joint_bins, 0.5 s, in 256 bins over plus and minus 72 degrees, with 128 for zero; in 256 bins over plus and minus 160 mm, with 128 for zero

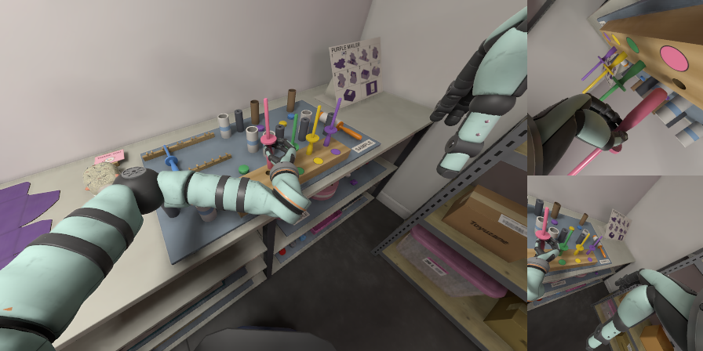R joints 155 74 -83 126 -118 139 -124, 331 -161 1206, -3 0 -100, 86 -51 -3, 81, tips 13 -10 103, 18 89 104, 3 90 105. L joints 85 25 -77 103 27 -122 51, 586 5 991, 76 64 -7, -65 76 -9, 9, tips 12 -28 104, 17 -49 105, 4 -50 105. Torso joints 186. Base. Head 3 36. Camera 184 3 1304, 68 4 -73, 4 -100 -1

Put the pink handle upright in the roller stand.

128 128 128 128 128 128 128 255 128 128 128 128 128 128 128 128 128 128 127 125 127 125 128 128 0 128 128 128 128 128 128 128 128 128 128 128 128 128 128 128
